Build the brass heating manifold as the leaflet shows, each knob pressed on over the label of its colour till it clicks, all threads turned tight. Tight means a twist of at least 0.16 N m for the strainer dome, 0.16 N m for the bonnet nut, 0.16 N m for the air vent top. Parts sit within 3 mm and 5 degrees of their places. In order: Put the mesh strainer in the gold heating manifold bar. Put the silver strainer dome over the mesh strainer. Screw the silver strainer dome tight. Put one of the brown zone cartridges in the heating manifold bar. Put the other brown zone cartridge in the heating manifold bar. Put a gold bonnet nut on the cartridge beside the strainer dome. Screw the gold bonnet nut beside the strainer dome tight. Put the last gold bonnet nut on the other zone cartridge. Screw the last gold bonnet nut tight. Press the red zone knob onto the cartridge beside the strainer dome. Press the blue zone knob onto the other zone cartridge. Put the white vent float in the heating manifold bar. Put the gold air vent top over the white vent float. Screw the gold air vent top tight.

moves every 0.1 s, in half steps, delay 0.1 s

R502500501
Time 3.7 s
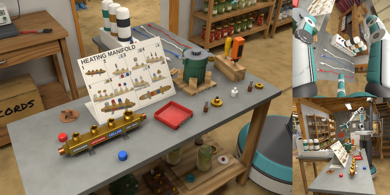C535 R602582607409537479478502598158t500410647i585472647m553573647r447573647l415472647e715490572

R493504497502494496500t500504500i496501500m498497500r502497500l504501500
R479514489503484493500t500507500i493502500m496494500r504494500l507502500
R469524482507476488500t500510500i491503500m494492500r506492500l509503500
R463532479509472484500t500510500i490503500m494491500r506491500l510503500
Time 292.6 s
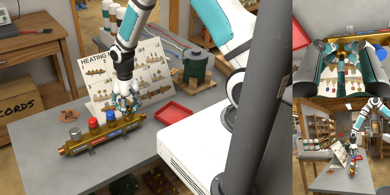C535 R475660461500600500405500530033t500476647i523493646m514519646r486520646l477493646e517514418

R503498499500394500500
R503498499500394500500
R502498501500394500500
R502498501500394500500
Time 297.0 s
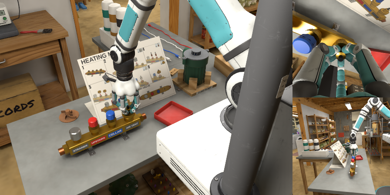C535 R475661461500600500599500486018t500484647i515495645m509513646r489514647l483494647e517515419

R505498498500576500500
R505496498500536500500
hold
hold
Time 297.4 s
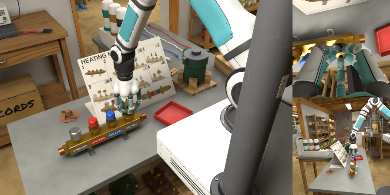C535 R475661461500600500583500444018t500484647i515496645m509513646r489514647l483494647e517515419

R503498499501498498500t500513493i486505491m488489491r511484489l518504490
R503498499501496498500t500504499i496502498m496497498r503495498l505501498
R503496497500496500500t500499500i501500500m500501500r500501500l499500500
hold
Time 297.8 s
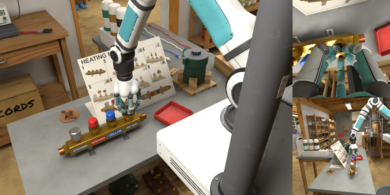C535 R475661461500600500583500445019t500483647i515495646m510514646r488515647l482494647e517515419

R503498499500498500500t500500499i500500499m500501499r500500499
R503500499500496500500t500500499i500500499m500501499r499500499l500500499
Rt500497499i503499499m502502499r498502499l497499499
R503498499500490500500t500494499i506498500m504505500r497505499l494498499
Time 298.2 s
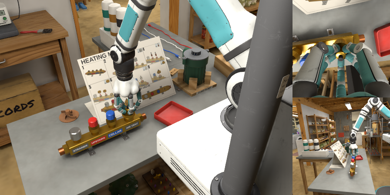C535 R475661461500600500584500447023t500481647i517495646m510515646r488516647l481493647e517515419

R503498499500454500500t500494499i507498501r498504500l495499500
R503498499500416500500t500497500i504498501m502503501l498500500
R503498499500398500500m501501501
R503498499500394500500
